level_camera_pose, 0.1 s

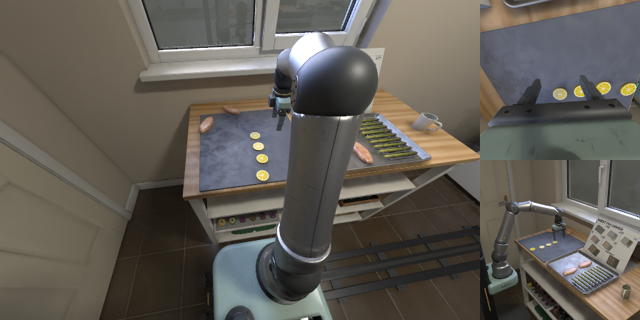R 156 420 557, 1 100 0, 8 0 -100, 78. Base. Head -8 51. Camera 518, 0 77 63, 100 0 0
R539605389501600500508500400078 B500500500 E500500

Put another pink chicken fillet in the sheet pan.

R529605392501600500524500403078
